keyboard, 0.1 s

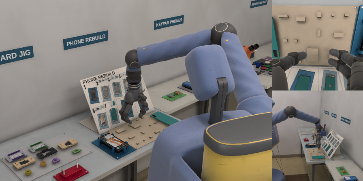R -2 869 1637, 2 100 2, -76 3 -65, 62, tips 0 -43 169, 15 42 171, -15 42 171. Base. Camera 935, 0 40 92, 100 -1 0

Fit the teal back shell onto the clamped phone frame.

> d20 w12 thumb 0 1 -1
